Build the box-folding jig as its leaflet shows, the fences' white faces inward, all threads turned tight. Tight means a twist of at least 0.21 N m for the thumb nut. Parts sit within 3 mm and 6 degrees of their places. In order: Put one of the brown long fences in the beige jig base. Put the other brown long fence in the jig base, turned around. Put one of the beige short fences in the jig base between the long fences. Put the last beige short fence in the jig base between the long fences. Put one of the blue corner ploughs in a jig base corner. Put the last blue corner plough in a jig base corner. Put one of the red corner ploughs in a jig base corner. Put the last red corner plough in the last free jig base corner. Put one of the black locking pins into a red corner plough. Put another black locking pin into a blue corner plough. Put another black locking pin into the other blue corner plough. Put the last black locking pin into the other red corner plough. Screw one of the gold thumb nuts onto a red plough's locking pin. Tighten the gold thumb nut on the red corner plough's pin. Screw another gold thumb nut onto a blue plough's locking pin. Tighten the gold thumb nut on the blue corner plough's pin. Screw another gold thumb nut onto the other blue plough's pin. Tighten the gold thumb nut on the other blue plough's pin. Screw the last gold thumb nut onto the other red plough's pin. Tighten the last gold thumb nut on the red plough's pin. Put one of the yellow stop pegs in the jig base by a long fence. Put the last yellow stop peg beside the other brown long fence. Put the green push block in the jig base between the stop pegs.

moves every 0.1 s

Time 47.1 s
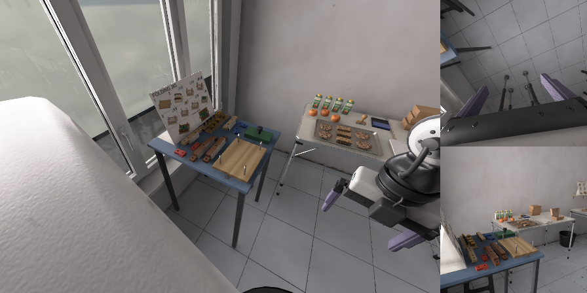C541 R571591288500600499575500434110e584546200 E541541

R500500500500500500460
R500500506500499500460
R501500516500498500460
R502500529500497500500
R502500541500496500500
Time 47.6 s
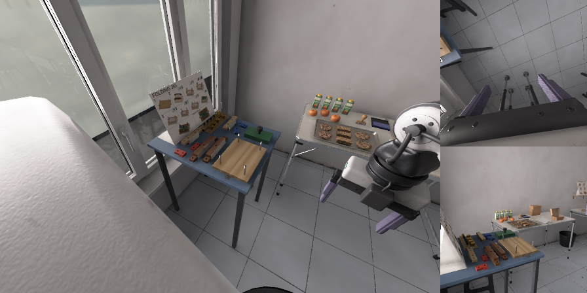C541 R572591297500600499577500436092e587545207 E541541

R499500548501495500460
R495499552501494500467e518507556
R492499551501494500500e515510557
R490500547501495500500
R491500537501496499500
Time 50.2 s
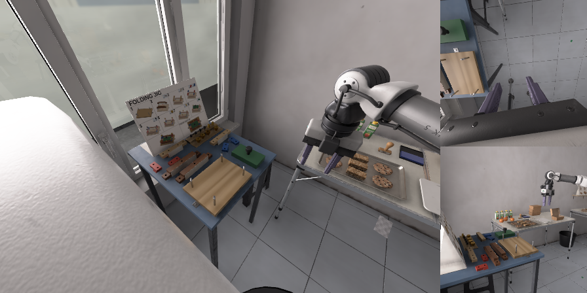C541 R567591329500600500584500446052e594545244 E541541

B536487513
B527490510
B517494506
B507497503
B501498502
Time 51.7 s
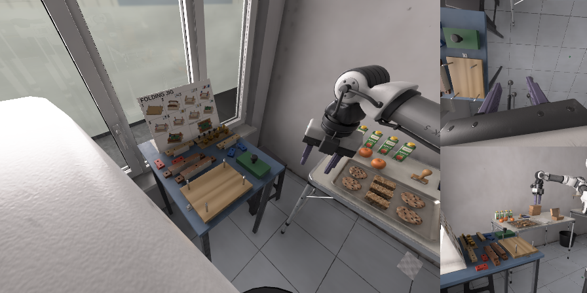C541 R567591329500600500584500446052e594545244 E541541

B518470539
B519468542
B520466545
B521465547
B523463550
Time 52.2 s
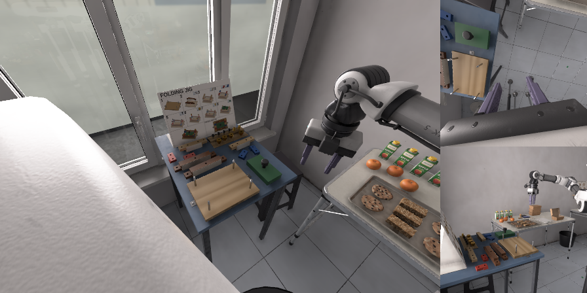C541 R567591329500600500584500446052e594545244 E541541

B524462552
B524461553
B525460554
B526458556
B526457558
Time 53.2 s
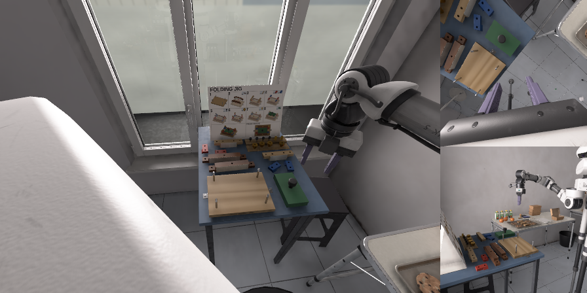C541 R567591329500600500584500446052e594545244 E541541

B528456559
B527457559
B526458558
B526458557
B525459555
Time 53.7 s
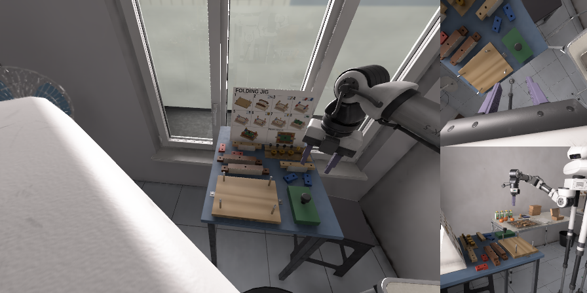C541 R567591329500600500584500446052e594545244 E541541

B524460554
B524461552
B523463550
B522465548
B520466546
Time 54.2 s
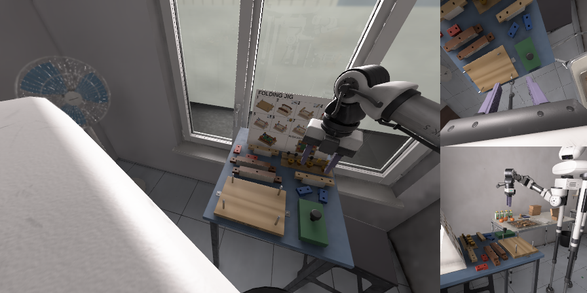C541 R567591329500600500584500446052e594545244 E541541

B519468543
B518470540
B517472538
B516474535
B514476531
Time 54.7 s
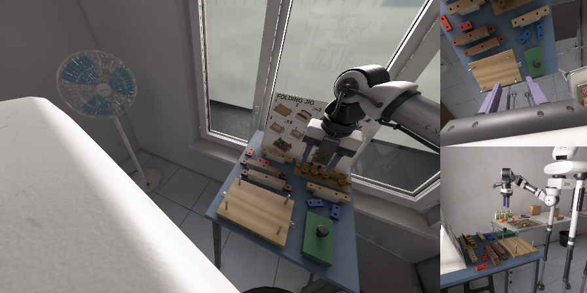C541 R567591329500600500584500446052e594545244 E541541

B512479528
B510481525
B509484521
B508487517
B506490514
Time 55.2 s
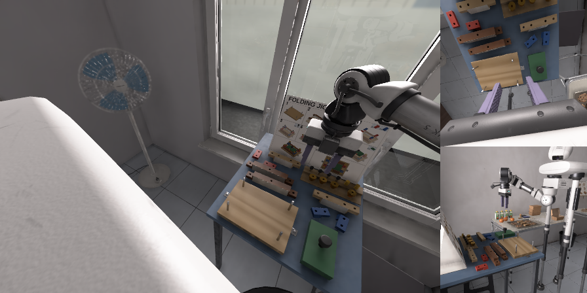C541 R567591329500600500584500446052e594545244 E541541

B504492511
B503495507
hold
hold
hold
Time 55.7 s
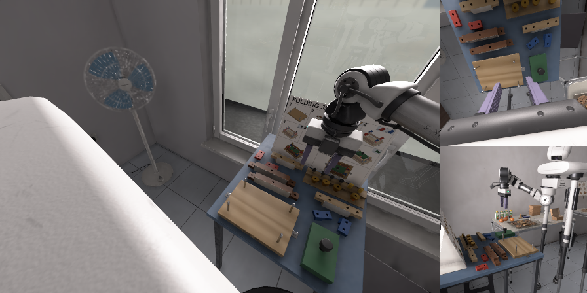C541 R567591329500600500584500446052e594545244 E541541

hold
hold
hold
hold
E493502
E471510
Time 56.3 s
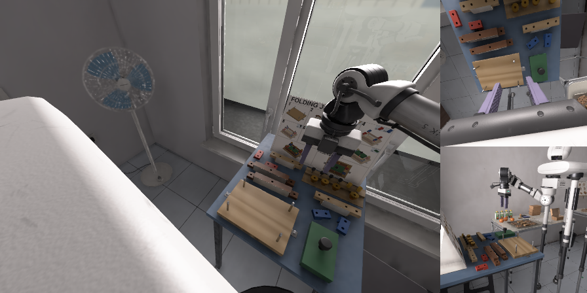C541 R566591330500600500585500447052e594545245 E540541

E438521
E407532
E387539
E386540
E403534
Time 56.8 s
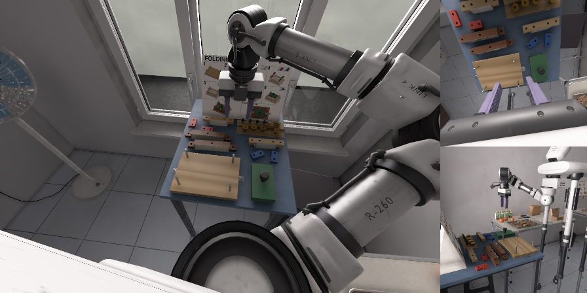C552 R507587352500600500600500495052e573541292 E511552

E436522
hold
hold
hold
hold
hold
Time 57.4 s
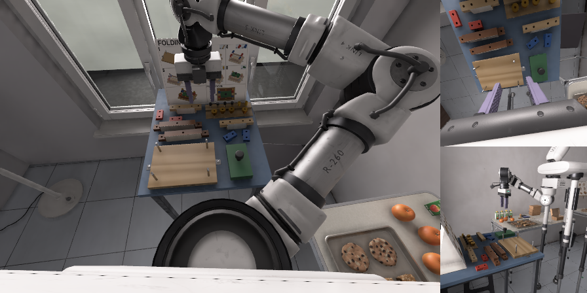C555 R487586352500600500599500512052e562540304 E501555

hold
R494510504500509500500
R488521509500520500500e493510513
R481532513500530500500e489517521
R477540516500538500500e484514523
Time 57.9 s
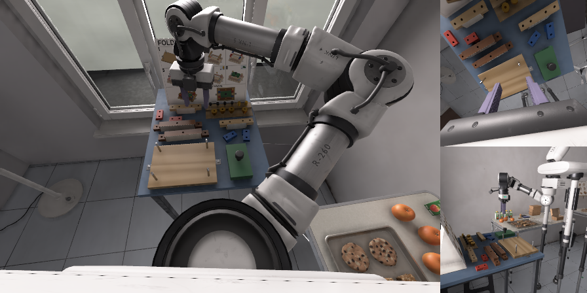C555 R481596357500600500597500477052e558544309 E501555

R474544517500542500500e479507522
R473546518500544501500
R472546519500545501500
R473546518500544500500
R474545517500542500500
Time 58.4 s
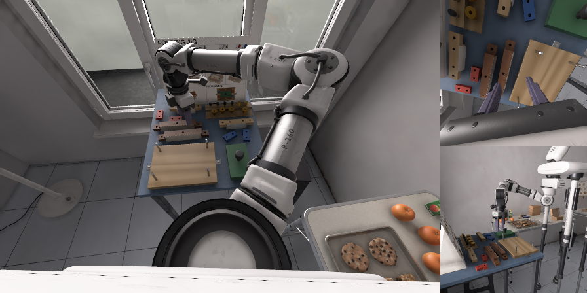C555 R466622366501600499549499413052e545549322 E501555

R476542516500539501500
R482535512501530501500
R489526508501519500500
R495516504500509500500
R498510501
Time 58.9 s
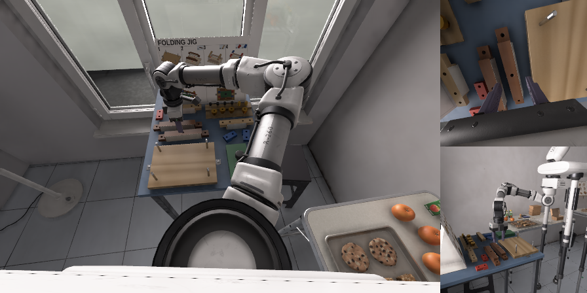C555 R459636371501600499512499401052e535556329 E501555

hold
hold
hold
R500509501
R500518502
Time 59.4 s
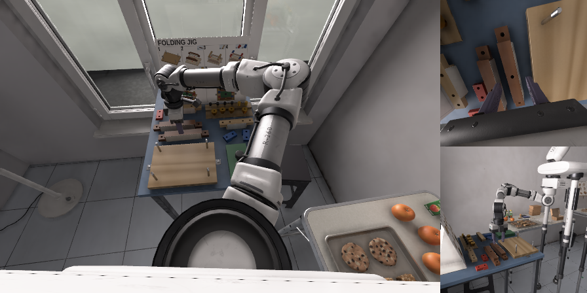C555 R459640371501600500512500401052e535557329 E501555

R500524502
R500526501
R500522500
R500516500
R500511500
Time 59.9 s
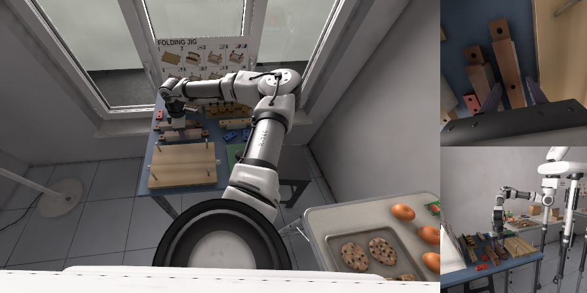C555 R460651372501600500512500401052e534564331 E501555

R500507500
R500504500
hold
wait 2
R500499500500500500467
hold
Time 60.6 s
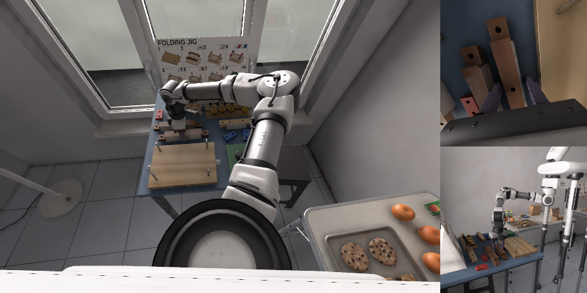C555 R459652372501600500512500401052e534565331 E501555

hold
hold
hold
hold
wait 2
R500489500
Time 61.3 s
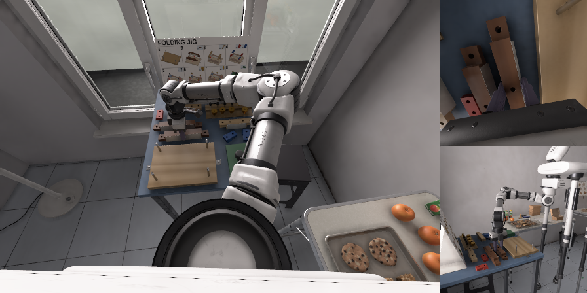C555 R459652372501600500512500401032e534565331 E501555

R500476500
R500462500
R501454497
R502453486500501500500
R504459474500502500500
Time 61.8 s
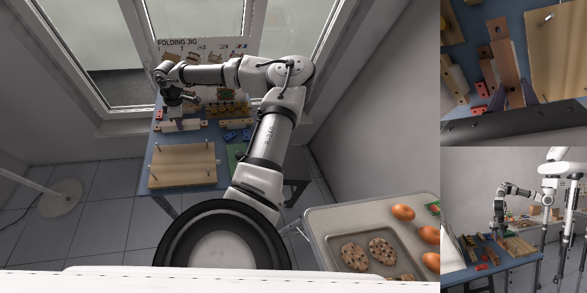C555 R460632369501600500511500401032e537554327 E501555

R506476462500502499500
R507494457500502499500
R505506465499502500500
R503510478
R501510490
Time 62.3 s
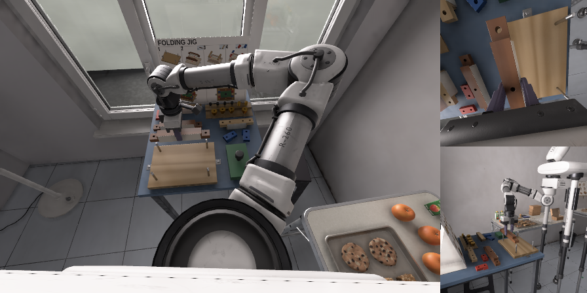C555 R462628352501600500508500400032e544547322 E501555

R500507497
R500504499
hold
R500500500
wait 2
R500500500
R500501501
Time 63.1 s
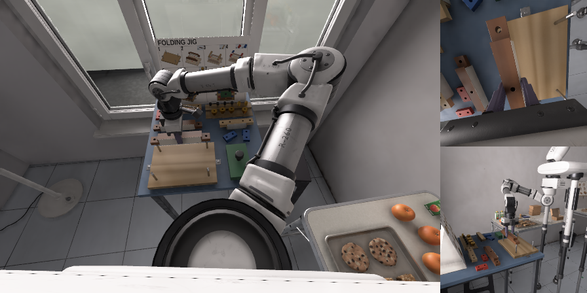C555 R462631351501600500508500400032e544548322 E501555

R499503501
R499504500
R500504500
R500504500
R500504500
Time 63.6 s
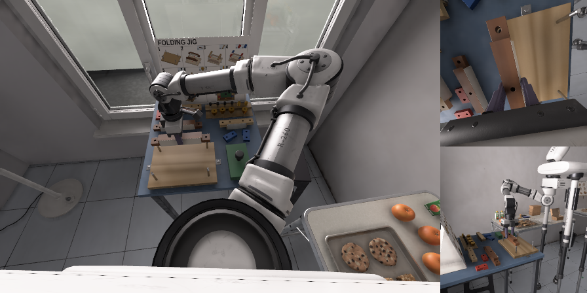C555 R462633351501600500508500400032e544550323 E501555

R500505500
R500505500
R500504500
R500504500
R500504500
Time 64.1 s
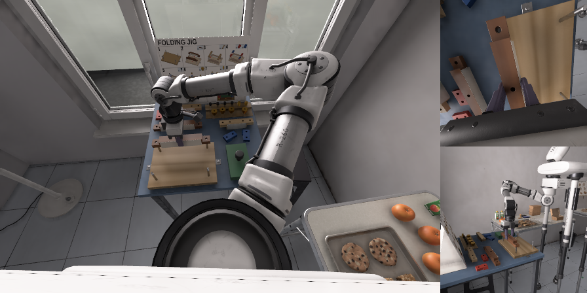C555 R462636351501600500508500400032e543551323 E501555

R500503500
R500502500
R500502500
R500502500
R500500500
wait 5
R500500501
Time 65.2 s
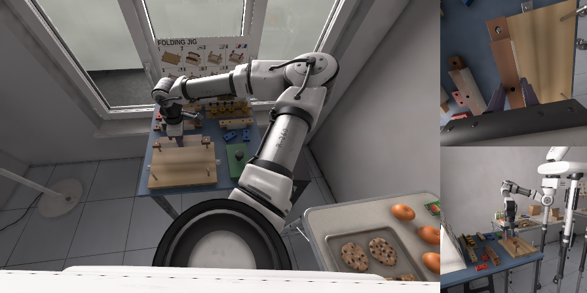C555 R462637351501600500508500400032e543551324 E501555

R499501502
R499501501
R498501500
R498501499
R499501498
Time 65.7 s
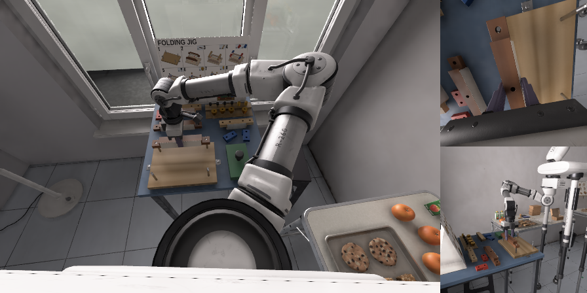C555 R462637351501600500508500400032e543551324 E501555

R501501498
hold
R502501500
R502501501500500500500
R502500502
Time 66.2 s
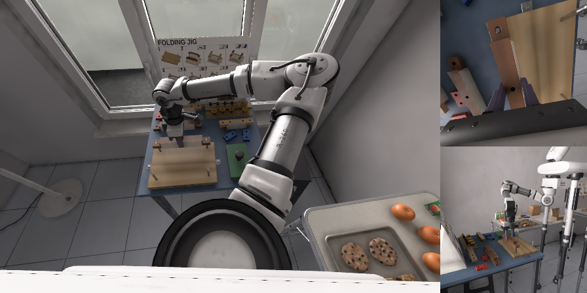C555 R462637351501600500508500400032e544552323 E501555

R501500502
R500500502
R499500502
R499500501
R500500500
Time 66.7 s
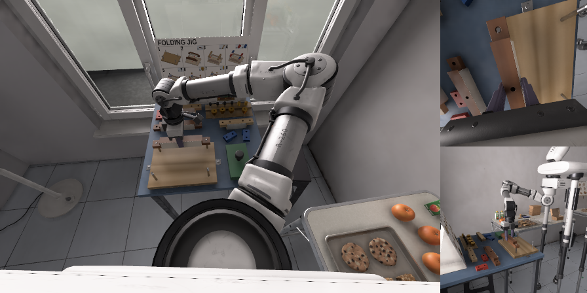C555 R462637351501600500508500400032e543552324 E501555

R500500500
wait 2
R500501500
R500503500
R500505500
R500505500
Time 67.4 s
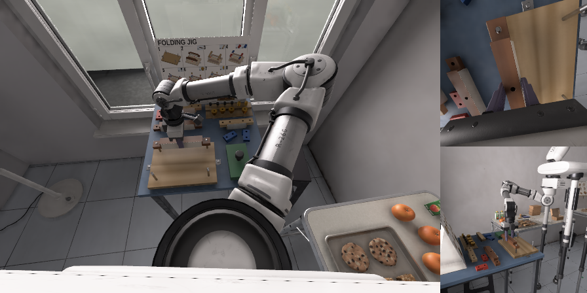C555 R462639351501600500508500400032e543552324 E501555

R500505500
R500504500
R500504500
R500505500
R500505500
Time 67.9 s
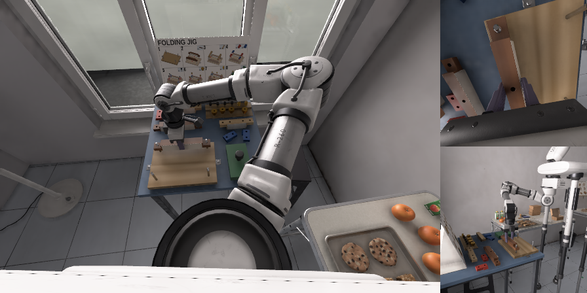C555 R462641351501600500508500400032e543554324 E501555

R500505500
R500505500
R500505500
R500504500
R500504500
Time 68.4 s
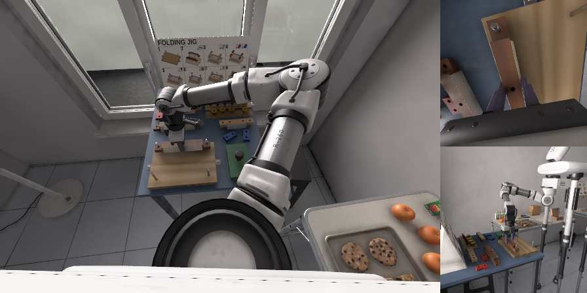C555 R462644351501600500508500400032e543555325 E501555

R500505500
R500505500
R500504500
R500504500
R500505500
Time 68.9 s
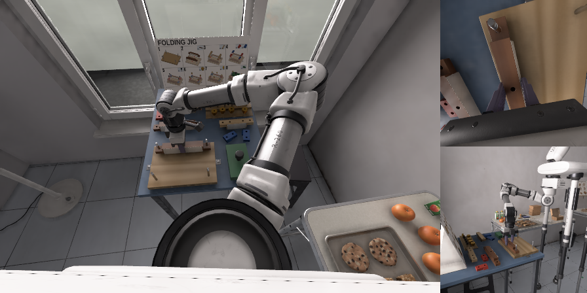C555 R462647351501600500508500400032e542557326 E501555

R500504500
R500502500
hold
hold
R500500500
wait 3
R500500500500500500513
hold
hold
